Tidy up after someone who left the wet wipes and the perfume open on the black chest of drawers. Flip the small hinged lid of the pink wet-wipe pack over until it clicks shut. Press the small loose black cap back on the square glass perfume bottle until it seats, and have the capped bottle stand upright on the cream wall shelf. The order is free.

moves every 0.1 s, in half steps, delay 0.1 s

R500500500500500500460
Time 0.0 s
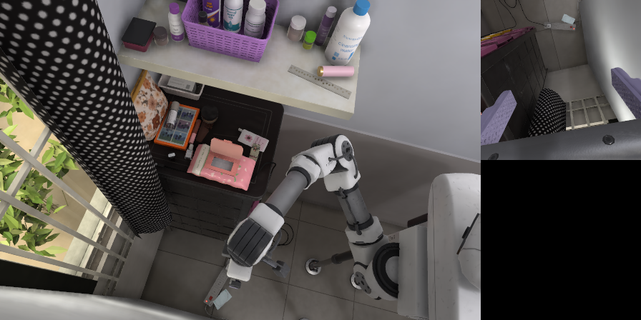C565 R516705279500600499477499403110e573679342

R500502512501500504460
R503504531503502509460
R504508558505502515500
R504512580506504521460
R504514594508504526460
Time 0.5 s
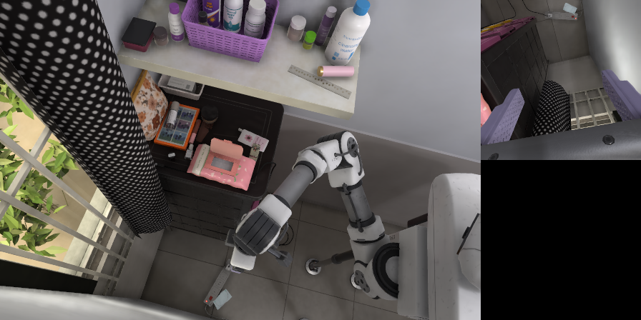C565 R516706288491600502476500403084e578681346

R505516598509504528460
R505516600509504528460
R506514603509506528460e593540535
R508514603508508522464e606518523
R511514601505508515500e593514512
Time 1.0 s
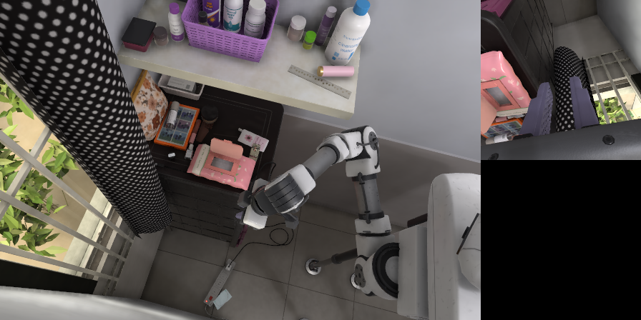C565 R517710314467594510471500404015e599692357

R509516601504510511500
R509516601505510509500
R509514597505510509500
R510514591503510509500
R509512575503508507500
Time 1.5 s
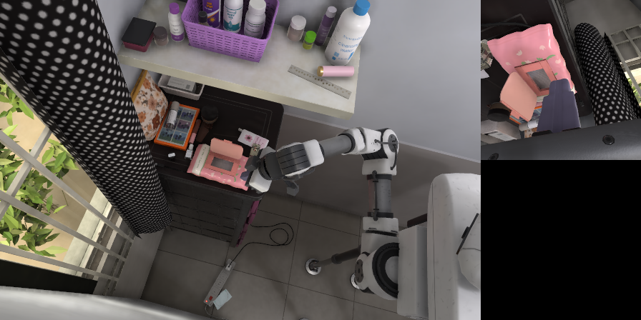C565 R519714340459590516463500407000e618699361

R505508552503504505500
R503504529502502502500
R502502513
hold
hold
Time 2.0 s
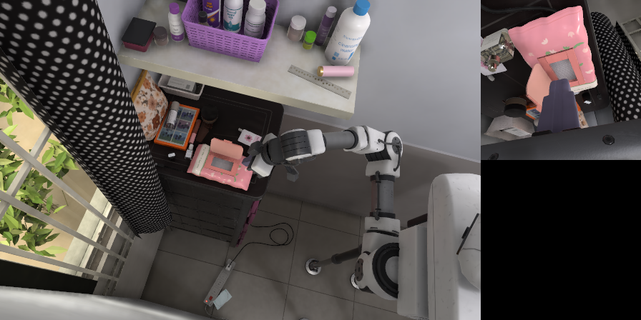C565 R520715350457589518460500408000e624704361

R497500504502502502500
R492498523505506509500
R486496544508510514500
R479494563513514521500
R475494575514516525500
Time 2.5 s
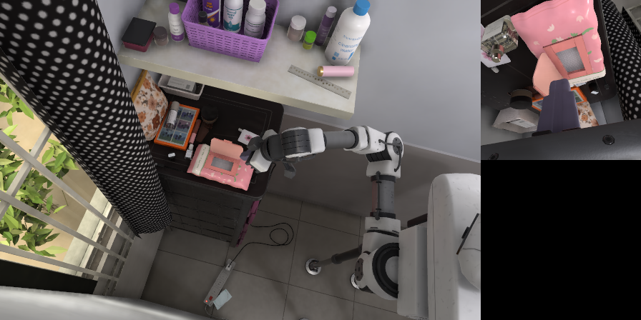C565 R518715356452584524456501410000e625705361

R474494581516518527500
R476500579516518527500
R481516562509512518500
R486532542
R488542524
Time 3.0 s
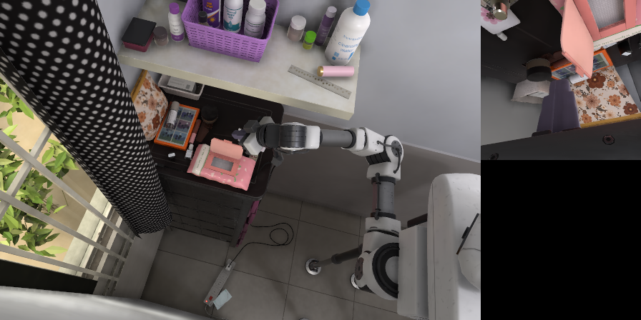C565 R512716374441571539444499417000e628711362

R486540508502500500500
R481524478
R478506453
R476496439e465490504
R477498437e463490504
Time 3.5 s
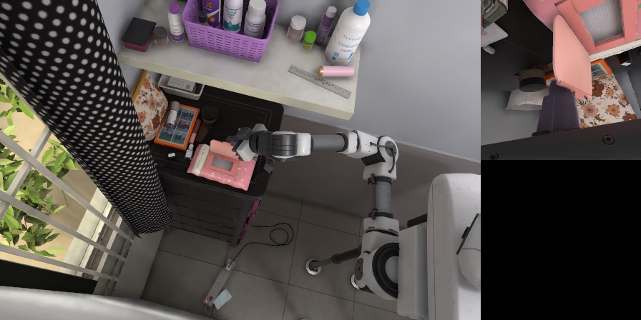C565 R507722370441570540444500417000e626714363

R478508441497500495500
R479518444494500491500
R483528448492500488500
R485534457492500488500
R491534472488500486500
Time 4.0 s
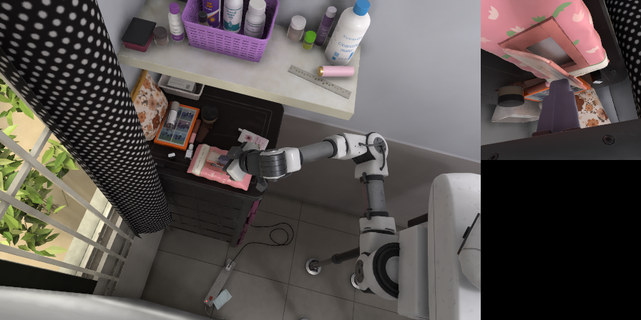C565 R502726356446575537444500417000e616711363

R494528487489500484500
R499524496492500488500
R500520498495500493500
R500520500
R500524500
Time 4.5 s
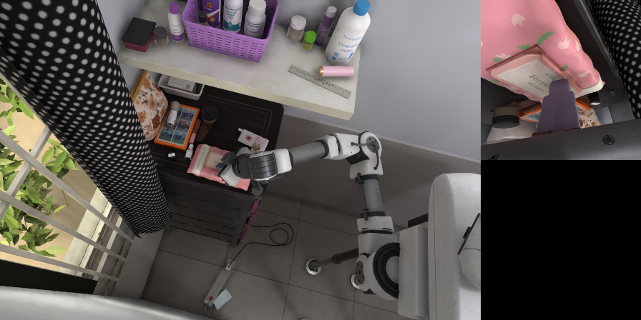C565 R501732353453582532444500417000e611711363

hold
hold
R498496500
R494472499498500498500
R482446499502504500500
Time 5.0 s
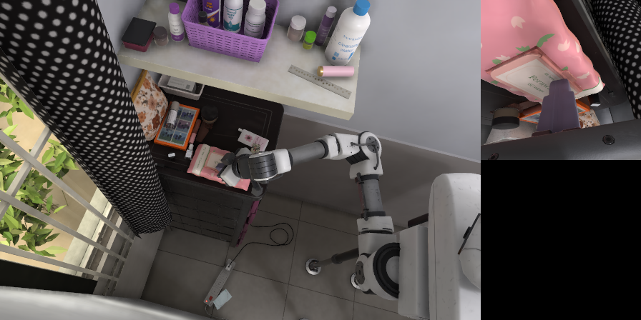C565 R501732353453583532444500417000e610710363

R469440501504510503540
R444468506507520507540e439472489
R421502512508528510540e421486486
R412520515510534510540e412492482
R412522515512534512537
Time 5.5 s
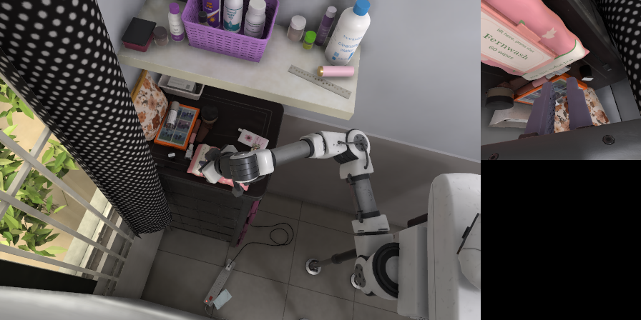C565 R487724354455579543431501427022e598703360

R418524518510528510500
R423528521507518507500
R438528519503510505500
R456524517
R476514510
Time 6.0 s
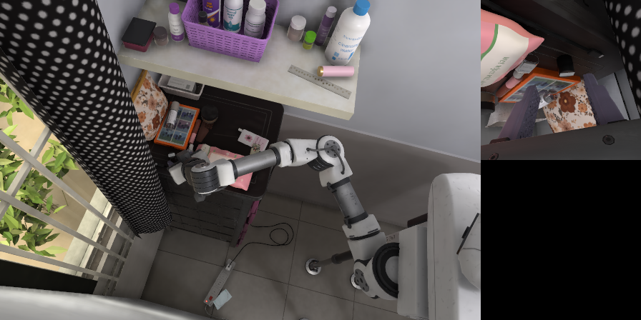C565 R468731358460573555419500442052e578703354

R489506504
R498502502
hold
hold
R494512509500500500490
R489524516
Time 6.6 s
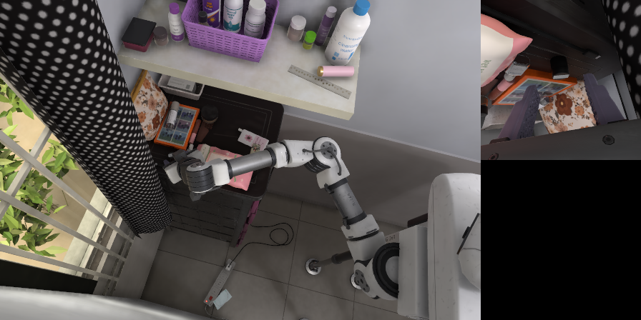C565 R466732359460573555419500441052e575704353

R486530520
R486530520
R486526520502498500500
R489524516500498500460
R492514509500500500460
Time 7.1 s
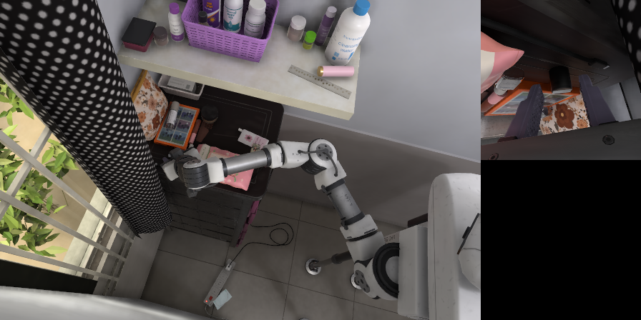C565 R462740364460573555419500441035e574707354

R497506504500500500472
hold
hold
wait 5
R504480501e500498500
R508456499
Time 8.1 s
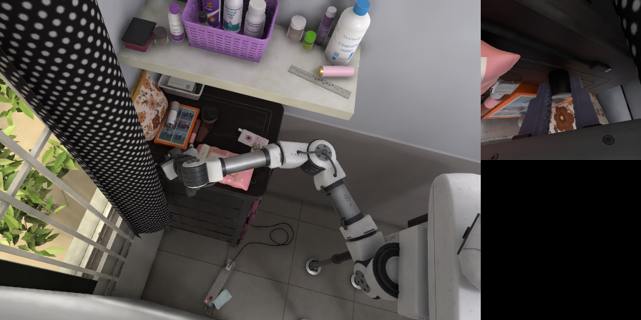C565 R462741365460573555419500441023e574708353

R514432498
R525422496
R549434498504498503500
R575454501506498503500
R595476505507498505500e594496531
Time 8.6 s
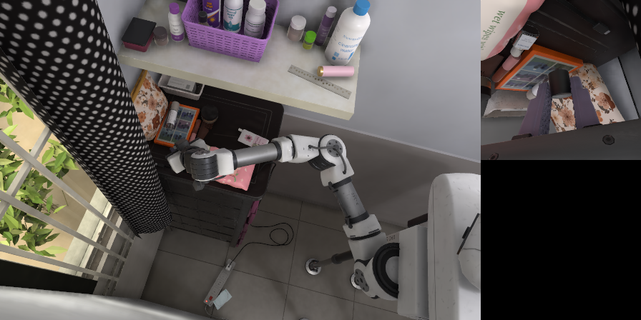C565 R470724365458571556420500440023e578701354

R603490504507496505500e604510531
R607500505505496505500
R606500507506496503500
R607500505507496505500
R607500505507496505500
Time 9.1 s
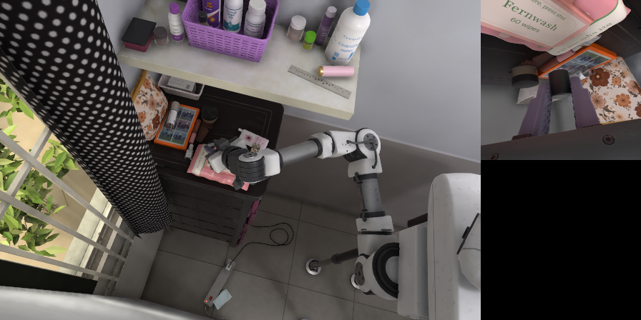C565 R497721366453566559422500437023e605702361

R607500505507496505500e616524496
R606500507507498505500e614532490
R601500506505498505500
R589498503506498503500
R564500503504498503500
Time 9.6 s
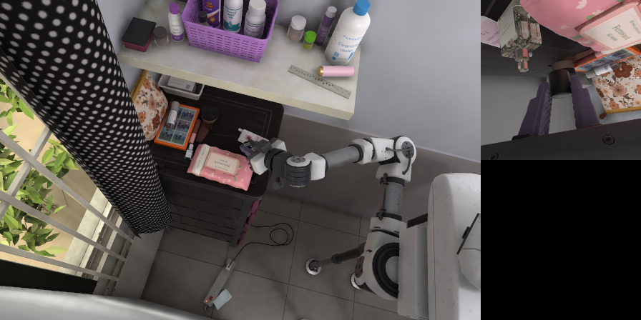C565 R524721368447559561424500435023e636708360

R540500501502498502500
R518500501
R508500501502500500500
hold
hold
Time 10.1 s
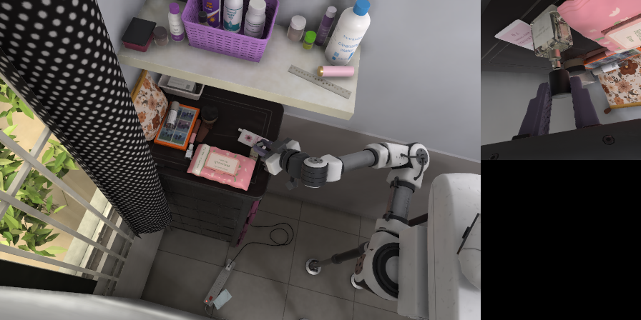C565 R531721368446557562425500434023e647711356

hold
R497506506
R494512509498500500500
R495518507
R498518502
R500516498
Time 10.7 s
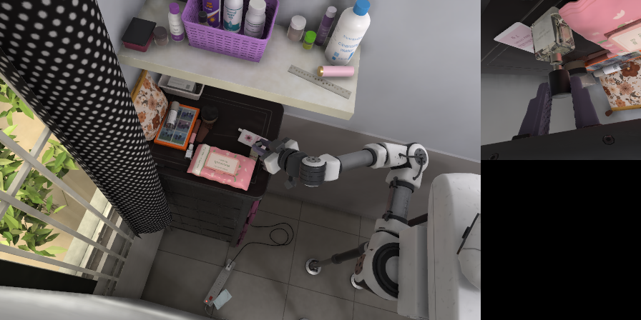C565 R531723370446558561425500434023e647712357

R502510498
R500506502
R497504504
R495502503
R497502504
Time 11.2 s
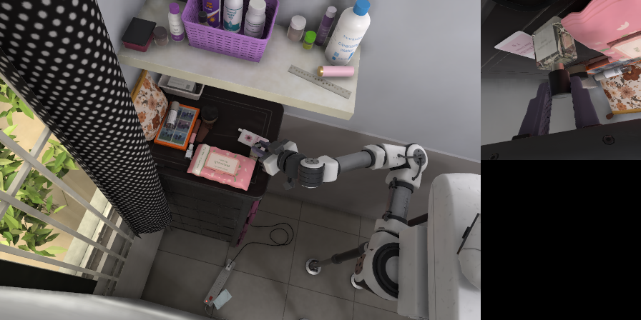C565 R530726370446558561425500434023e647714357

R497504504497500495500
R497506504491500492500
R497506504482500487500
R498508502479500482500
R498504502486500487500
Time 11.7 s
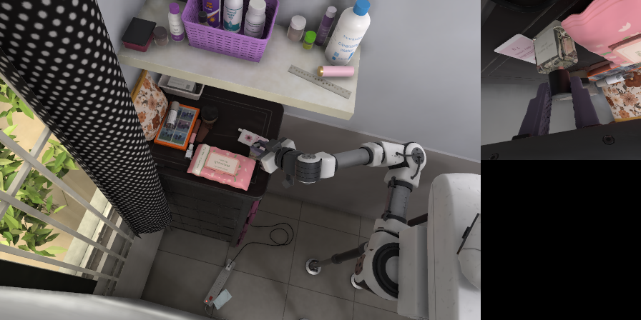C565 R530727371449564557425500434023e645712357

R498500500495500495500
hold
hold
R500508500496500497500
R500514500495500495500
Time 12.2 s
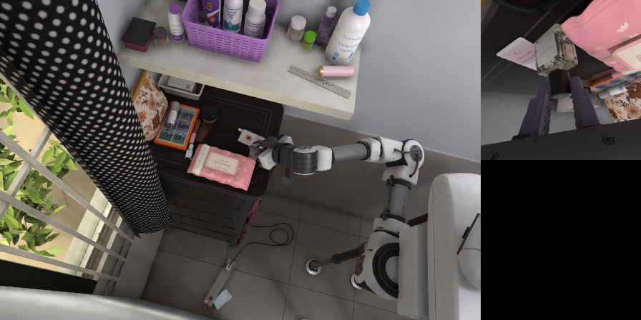C565 R529727371454571553425500434023e642710358

R500516500
R500522500
R500526500
R500528500
hold
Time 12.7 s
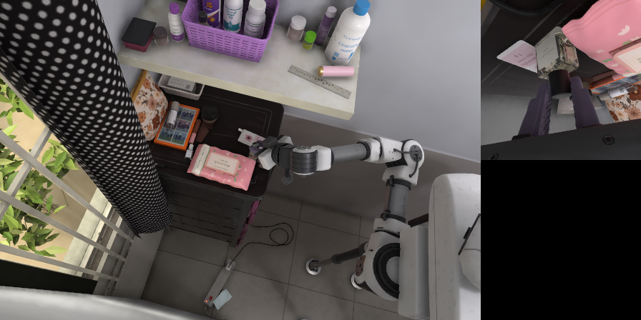C565 R529728371454571553425500434023e642710358

hold
R500518500
R500508500
R500498500
R500488500
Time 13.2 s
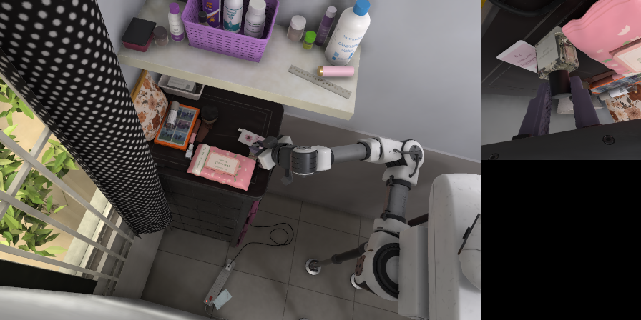C565 R529728371454572552425500434023e642710358

R500480500e494492501
R500476500e498496502
R500484500
R500492500
hold
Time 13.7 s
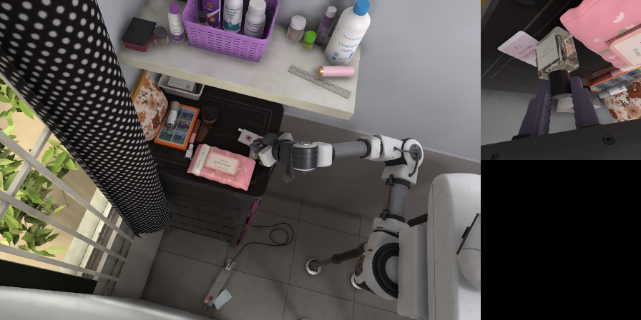C565 R529724371455573551425500434023e641708358

hold
R499478496
R496452489500498500500
R492428478500496502500
R487414467501496504500
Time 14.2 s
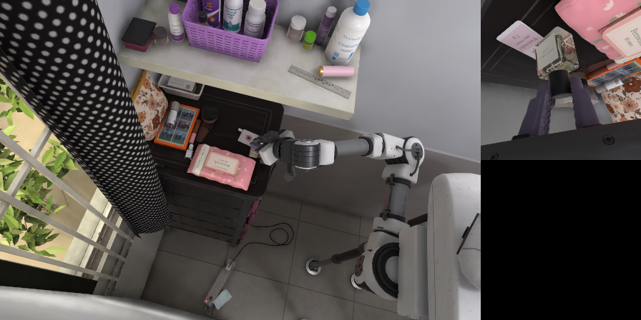C565 R529718369455573551425500434023e640705358

R485408457503496505500
R482406452505494505500
R485402461506492503500
R489398472506492503500
R493396483503494505500e476456488
